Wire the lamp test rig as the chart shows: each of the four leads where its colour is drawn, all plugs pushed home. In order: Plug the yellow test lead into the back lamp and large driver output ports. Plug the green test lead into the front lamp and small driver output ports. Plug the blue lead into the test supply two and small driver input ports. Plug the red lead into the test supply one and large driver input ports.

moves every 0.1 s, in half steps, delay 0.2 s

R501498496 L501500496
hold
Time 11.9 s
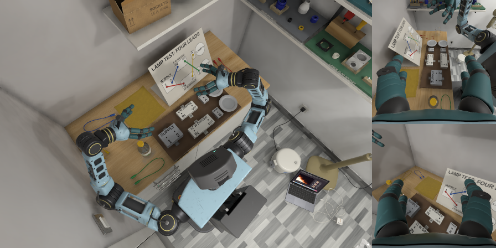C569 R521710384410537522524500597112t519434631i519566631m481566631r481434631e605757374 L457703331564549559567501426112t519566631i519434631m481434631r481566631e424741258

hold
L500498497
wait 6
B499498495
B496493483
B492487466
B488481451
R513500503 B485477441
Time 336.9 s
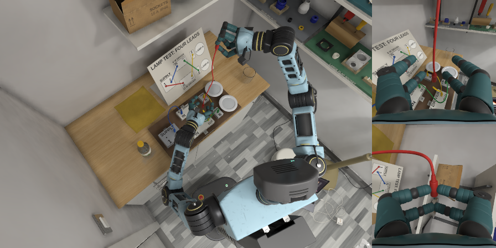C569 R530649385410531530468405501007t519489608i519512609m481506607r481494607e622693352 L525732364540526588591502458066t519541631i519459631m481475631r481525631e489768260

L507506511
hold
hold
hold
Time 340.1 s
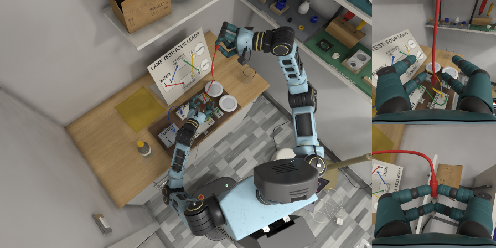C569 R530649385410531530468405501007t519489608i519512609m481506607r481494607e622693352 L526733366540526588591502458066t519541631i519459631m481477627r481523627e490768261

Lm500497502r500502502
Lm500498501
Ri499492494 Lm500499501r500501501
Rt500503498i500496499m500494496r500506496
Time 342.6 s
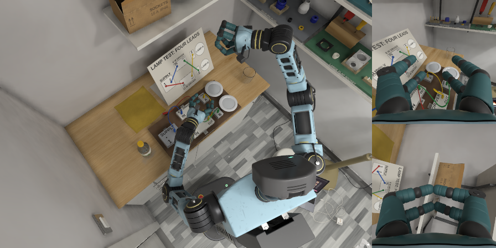C569 R529649386410531529468405502000t519493609i519506608m481506609r481494609e622693352 L525733367540526588591502458066t519541631i519459631m481475631r481526631e490768261

hold
hold
Ri500499500
Rm500499499
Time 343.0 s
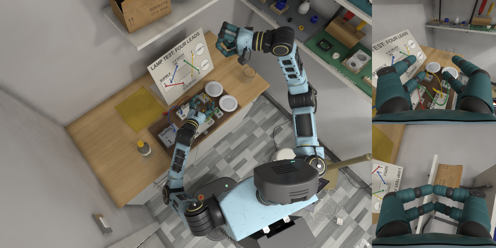C569 R530649386410531530468405502000t519493609i519506608m481506609r481494609e622693352 L525733367540526588591502458066t519541631i519459631m481475631r481526631e490768261

hold
hold
hold
R499502502
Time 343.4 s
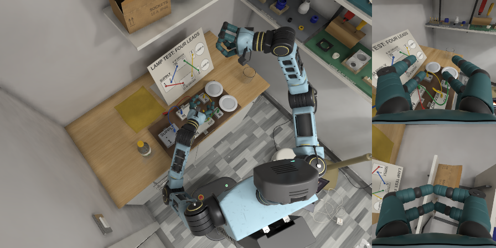C569 R530648385410531530468405501000t519493609i519506608m481507609r481494609e622693352 L526733366540526588591502458066t519541631i519459631m481475631r481526631e490768261

hold
hold
B503499502
Rr500501498 B513497506
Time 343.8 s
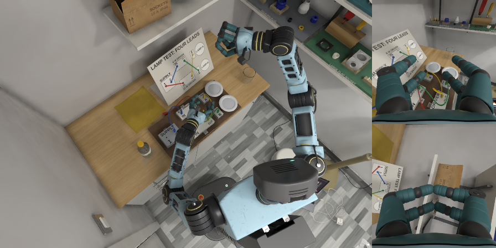C569 R530649386410531530468405502000t519493609i519506608m481507609r481494609e622693352 L526733366540526588591502458066t519541631i519459631m481475631r481526631e490768261

B525494512
Rr500501499 B535491517
B539490520
B539490519
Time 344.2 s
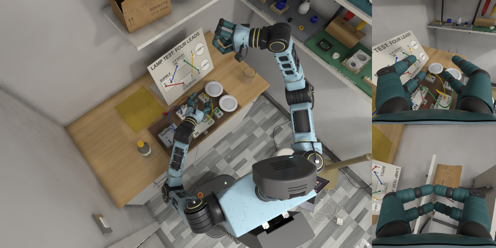C569 R525648389409530527468405500000t519493609i519506608m481507609r481493608e619693358 L522732371537526589592503461066t519541631i519459631m481475631r481526631e489768265

Rr500502499 B533491516
B523494511
Rm500498499
hold
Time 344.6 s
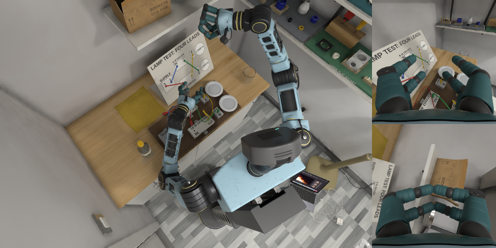C569 R514650406408531522468405500000t519493609i519506608m481507609r481493608e610693377 L512734386533526591594502466066t519541631i519459631m481475631r481526631e485768277

hold
hold
hold
hold
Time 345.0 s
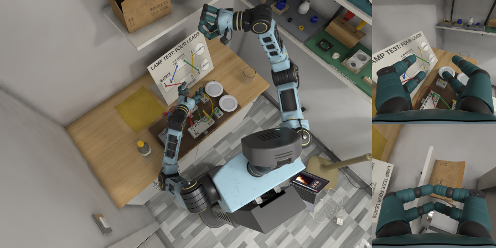C569 R514648403407530522468405498000t519493609i519506608m481507609r481493608e609693380 L512732384532526591594503466066t519541631i519459631m481475631r481526631e484768278

hold
hold
hold
hold
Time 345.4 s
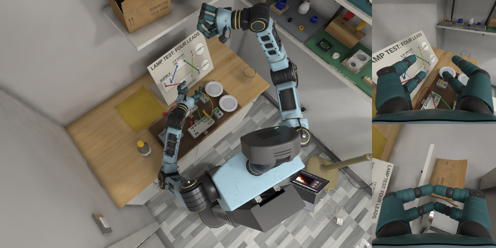C569 R513649406407531522468405499000t519493609i519506608m481507609r481493608e609693379 L511733386532526591594502466066t519541631i519459631m481475631r481526631e484768278

hold
hold
R500514500t500501499i500500499m500499499 L501500496
R501530498502500497500t500496500i500505501m500504501r500496501 L500500490
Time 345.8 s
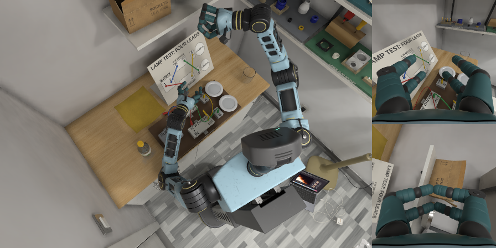C569 R514649405407531522468405499000t519493609i519506608m481507609r481493608e609693379 L511733385532526591594502466066t519541631i519459631m481475631r481526631e484768278

R503562500508502483500t500486501i500515502m500515502r500485502 L499500479
R502590504515504468500t500484501i500520503m500521502r500478502 L498502473
R499614507522502453500t500484501i500517502m500518501 L498504468
R498628509526498444500r500489500 L496504466
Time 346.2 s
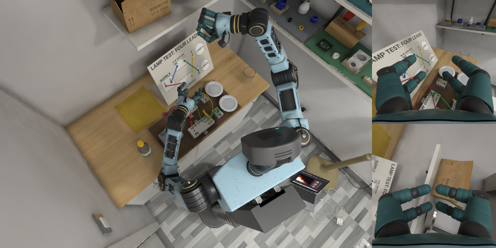C569 R514656406409535524463407496013t519485610i519514609m481514610r481486610e610695380 L511733384532526591594502466066t519541631i519459631m481475631r481526631e484769277

R497634508527492437500t500496500m500504500r500496500 L496506463498500499500
R497634508527488434500r500499500 L497504465
R497634508524482435500m500501500e477502497 L497504465
R497634508523478436500e474504497 L497504465
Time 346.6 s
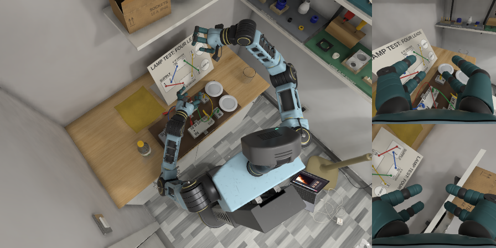C569 R514677408422556529438423484037t519474611i519526611m481526611r481474611e611698381 L510734379532526591594502466066t519541631i519459631m481475631r481526631e484770272

R497634508520474439500e471508498 L499506463498500499500
R495634506519472441500 L497504465
R495634506515470446500i500499500m500499500r500500501 L497504465
R495634506513470449500i500499500m500499500r500500501 L497504465
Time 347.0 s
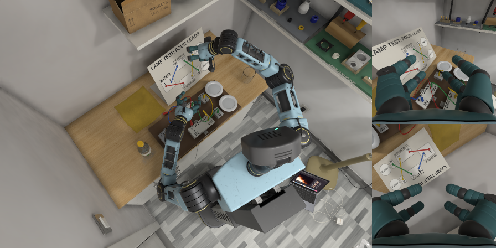C569 R513702410445578531417455465037t519474611i519527611m481526611r481474611e607700381 L510735372532526591594501466066t519541631i519459631m481475631r481526631e483771265

R495636506510470455500i500499500m500500501r500501500 L497504465497500500500
R496636505508472461500i500501500m500501500r500500499 L497506465
R498636506507478472500i500501500m500501500 L499504463
R499636507504486482500 L499506466
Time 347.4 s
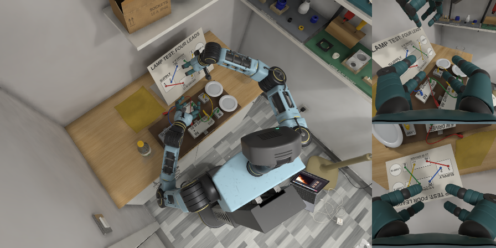C569 R512730411469590529417490445036t519474611i519526611m481526611r481474611e601704380 L509736365532527591594501466066t519541631i519459631m481475631r481526631e483771259

R501636508e501552498 L499504476
R504628508
R503588505500500500500 L501500496
R503542502
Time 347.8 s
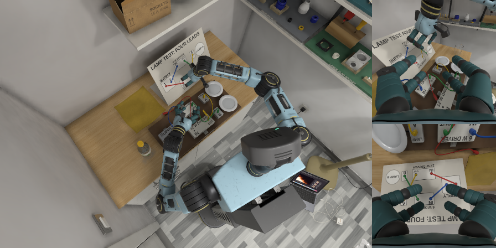C569 R512755413477593529422500438037t519474611i519527611m481527611r481474610e598714379 L508737360532528590594501466066t519541631i519459631m481475631r481526631e483771253

hold
hold
hold
hold
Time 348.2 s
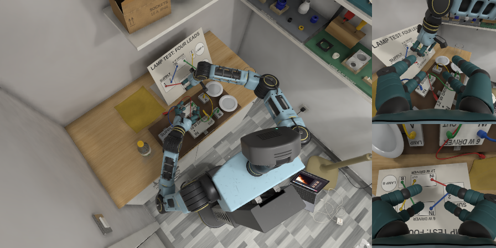C569 R512763414477593529422500438037t519474611i519527611m481527611r481474610e599718379 L508737360532528590594501466066t519541631i519459631m481475631r481526631e482771252

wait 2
R500498500
hold
R501498498
hold
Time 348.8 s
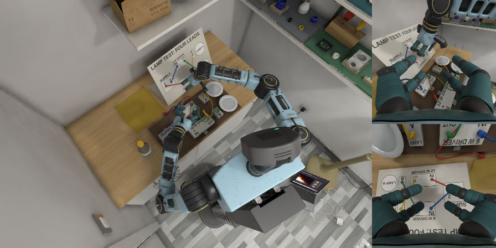C569 R512763414477593529422500438037t519474611i519527611m481527611r481474610e599718379 L508737360532528590594501466066t519541631i519459631m481475631r481526631e482771252

hold
R503508500
R503520500
R503540502
R503560502
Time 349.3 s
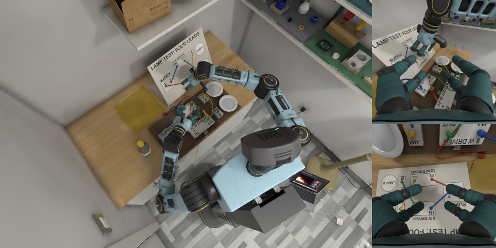C569 R512763414477593529422500438037t519474611i519527611m481527611r481474610e599718379 L508737360532528590594501466066t519541631i519459631m481475631r481526631e482771252

R503576502
R503584502503500500500
R503582502
R503576500
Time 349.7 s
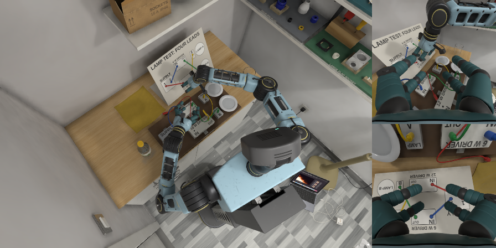C569 R512773415477593529422500438037t519474611i519527611m481527611r481474610e599723378 L508737360532528590594501466066t519541631i519459631m481475631r481526631e482771252

R503558500
R504538498
R503518500
hold
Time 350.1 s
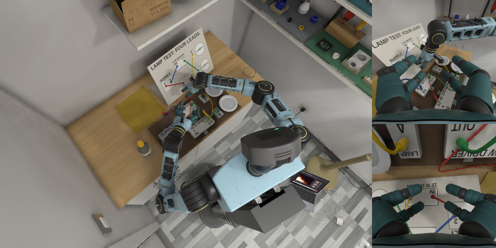C569 R512787415477593529422501438037t519474611i519527611m481527611r481474610e598729377 L508737360532528590594501466066t519541631i519459631m481475631r481526631e482771252

hold
hold
R497506498500496500500
R494516498497492498500
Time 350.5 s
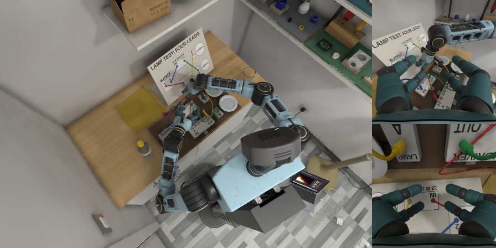C569 R512790415477593530422501438037t519474611i519527611m481527611r481474610e598730376 L508737360532528590594501466066t519541631i519459631m481475631r481526631e482771252

R486532499492484494500
R480546499487478490500
R476556499487476490500
R480560497489480491500
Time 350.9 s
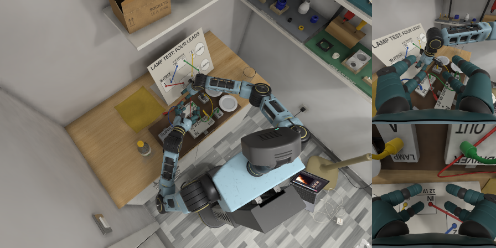C569 R510794415478594525426500433037t519474611i519527611m481527611r481474610e595731375 L508737360532528590594501466066t519541631i519459631m481475631r481526631e482771252

R488554496494486495500
R495544496
R501530498
R501520498
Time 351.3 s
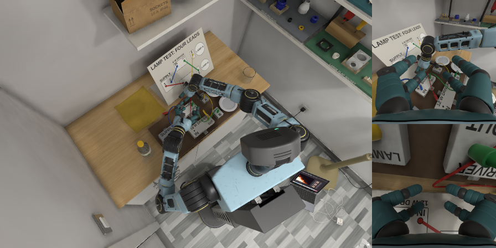C569 R507804415480597516434499425037t519474611i519527611m481527611r481474610e583733368 L508737360532528590594501466066t519541631i519459631m481475631r481526631e482771253

R502510497
hold
hold
hold
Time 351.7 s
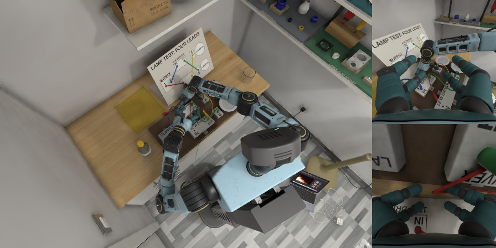C569 R506808415480597516435499424037t519474611i519527611m481527611r481474610e579734365 L508737360532528590594501466066t519541631i519459631m481475631r481526631e482771252

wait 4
Rt500503498i500497498m500497498r500504498
R505498497
Rt500504499i500497499m500497499r500504499
Rt500505500i500496499m500496499r500505500
Rt500505500i500495500m500495500r500505500
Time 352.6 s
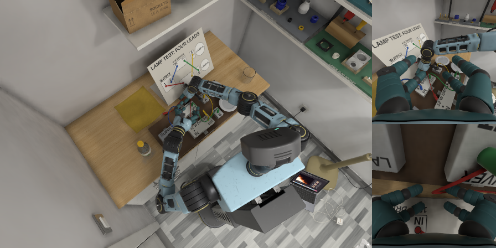C569 R507808415480597517434499425033t519476609i519525610m481525610r481476609e580734366 L508737360532528590594501466066t519541631i519459631m481475631r481526631e482771252

Rt500505500i500495500m500495500r500505500
Rt500505500i500495500m500495500r500505500
Rt500505500i500495500m500495500r500505500
Rt500505500i500495500m500495500r500505500
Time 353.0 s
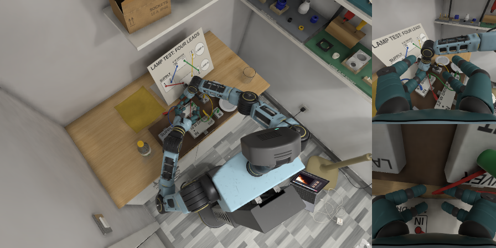C569 R507808415480597517434499425023t519481609i519520609m481520609r481481609e580735366 L508737360532528590594501466066t519541631i519459631m481475631r481526631e482771252

Rt500505500i500495500m500495500r500505500
Rt500505500i500495500m500495500r500505500
Rt500505500i500495500m500495500r500505500
Rt500505500i500495500m500495500r500505500
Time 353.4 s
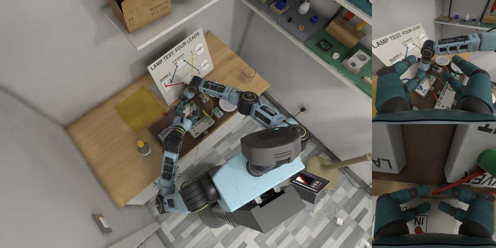C569 R507808415480597517434499425011t519487609i519515609m481515609r481487609e580735366 L508737360532528590594501466066t519541631i519459631m481475631r481526631e482771252

Rt500505500i500495500m500495500r500505500
Rt500505500i500495500m500495500r500505500
Rt500505500i500495500m500495500r500505500
Rt500505500i500495500m500495500r500505500
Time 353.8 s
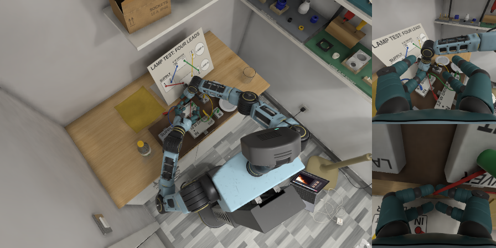C569 R507808415480597517434499425000t519493609i519509609m481509609r481493609e580735366 L508737360532528590594501466066t519541631i519459631m481475631r481526631e482771252

Rt500505499i500494499m500494499r500505499
Ri500493498m500493498r500505499
Rm500493498
R503498500i500495496m500496496r500504496
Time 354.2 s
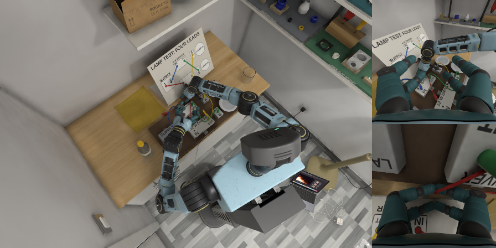C569 R507808415480597517434499425000t519496611i519508612m481507611r481495611e580735366 L508737360532528590594501466066t519541631i519459631m481475631r481526631e482771252

Rt500506495i500493494m500494494r500507494
Rt500505496i500494495r500506495
Rm500494495
hold
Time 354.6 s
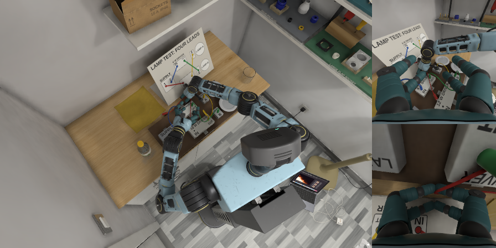C569 R507808415480597517434499425000t519496612i519508612m481506611r481495611e580734366 L508737360532528590594501466066t519541631i519459631m481475631r481526631e482771252

R504494495t500505496i500493495
R504490495
R504482498r500506495
R504470498
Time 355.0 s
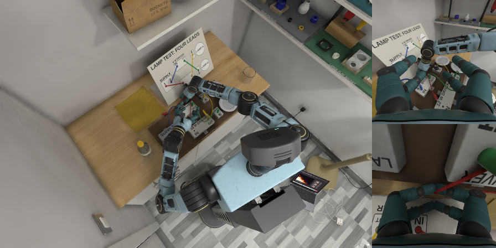C569 R507808415480597517434499425000t519496611i519508611m481506611r481495611e580734366 L508737360532528590594501466066t519541631i519459631m481475631r481526631e482771252

R502456497
R504444495m500493495r500507495e518476522
R503432492498502503500i500492495e526470526
R505424491495504506500t500505496i500492494
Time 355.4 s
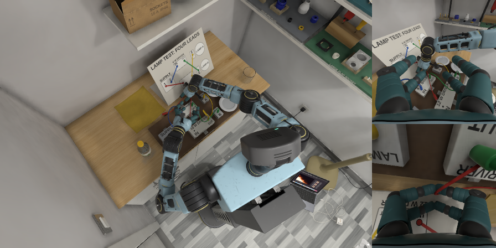C569 R507803415480596517434499425000t519497611i519508611m481506611r481495611e583733368 L508737360532528590594501466066t519541631i519459631m481475631r481526631e482771252

R503418490490506510500t500506496i500491494m500492494r500508495
R502416488486506514500t500506495i500491493m500491493r500509494
R502416488485508516500i500490493r500509493
R503416487482508519500t500506495
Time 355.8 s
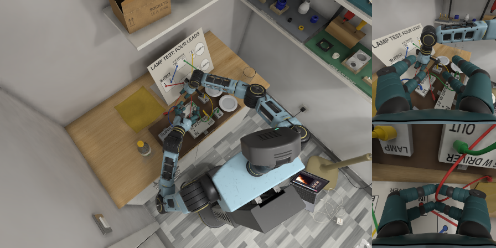C569 R507792414478596516433497426000t519497611i519508611m481506611r481495611e589728373 L508737360532528590594501466066t519541631i519459631m481475631r481526631e482771252

R502416484481510521500
R502416484480510522500
R501418483480510522500
R501418483480510522500
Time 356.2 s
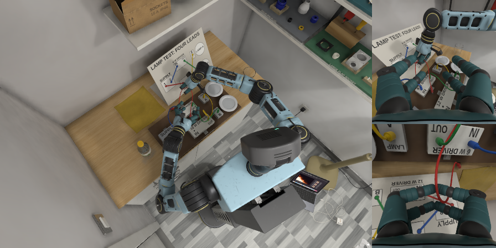C569 R506775412467594507430481431000t519497610i519508611m481506611r481495610e595725377 L508737360532528590594501466066t519541631i519459631m481475631r481526631e482771252

R501418483480512522500e524484511
R502418481477512523500
R502418481477510523500
R502418481479510524500
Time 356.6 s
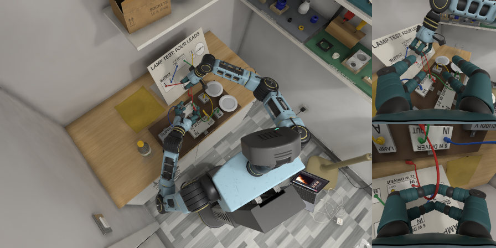C569 R506762409456590500430466438000t519497610i519508611m481506611r481495610e601723379 L508737360532528590594501466066t519541631i519459631m481475631r481526631e482771252

R502418481480510522500
R502420481480510522500
R501420480480510522500
R501420480481510521500
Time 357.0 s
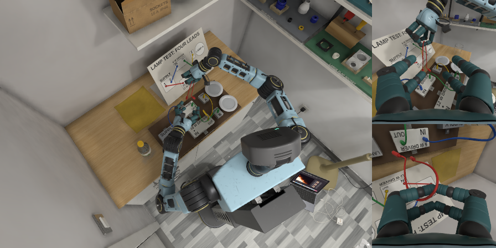C569 R506746405442581492432447450000t519497610i519508611m481506611r481495610e605721380 L508737360532528590594501466066t519541631i519459631m481475631r481526631e482771252

R501418480481510521500
R502418478484510520500e515488504
R502420478484510520500e515486504
R502420478485508519500
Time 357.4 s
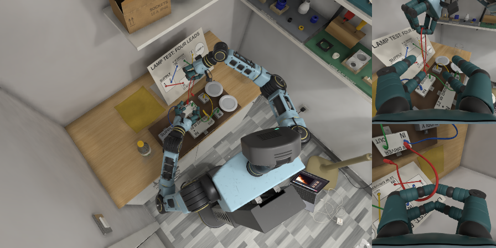C569 R505731402432572487437433461000t519497610i519508611m481506611r481495610e608720381 L508737360532528590594501466066t519541631i519459631m481475631r481526631e482771252

R502420478485506516500
R501420480486506514500
R501420480487506513500
R501422480489506514500
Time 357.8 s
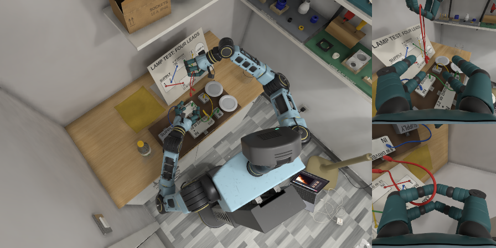C569 R505717399423562485443423471000t519497610i519508611m481506611r481495610e611718381 L508737360532528590594501466066t519541631i519459631m481475631r481526631e483771252

R502426481491504511500
R501432483494504508500
R501440486
R501444486
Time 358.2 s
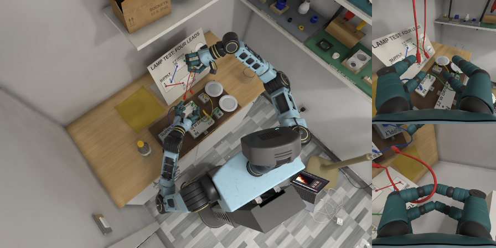C569 R505703395418555484449417479000t519497610i519508611m481506611r481495610e610715382 L508737360532528590594501466066t519541631i519459631m481475631r481526631e483771252

R503452487
R502458488
R502466491
R502472491
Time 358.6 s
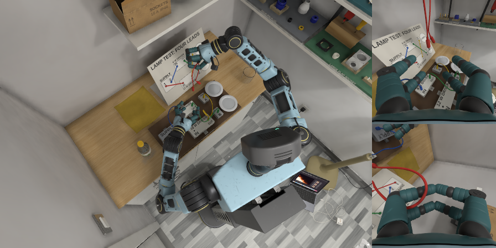C569 R505693393417553484450416481000t519497610i519508611m481506611r481495610e608710381 L508737360532528590594501466066t519541631i519459631m481475631r481526631e483771252

R502478494
R502484494
hold
hold
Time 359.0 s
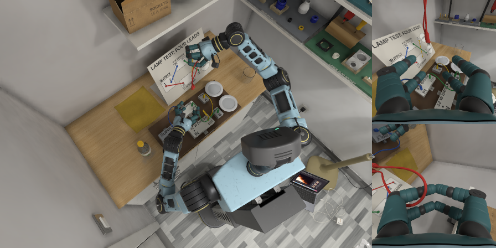C569 R505687392417553483450416481000t519497610i519508611m481506611r481495610e606707381 L508737360532528590594501466066t519541631i519459631m481475631r481526631e483771252

hold
R501498498
hold
hold
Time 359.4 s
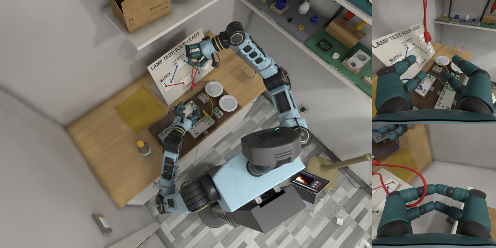C569 R505686392417553484450416481000t519497610i519508611m481506611r481495610e606706381 L508737360532528590594501466066t519541631i519459631m481475631r481526631e483771252

hold
hold
R502498497
hold
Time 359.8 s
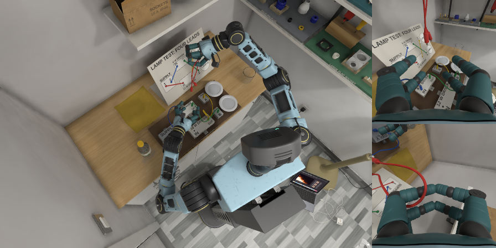C569 R505686392417553484450416481000t519497610i519508611m481506611r481495610e606706381 L508737360532528590594501466066t519541631i519459631m481475631r481526631e483771252

hold
hold
hold
hold
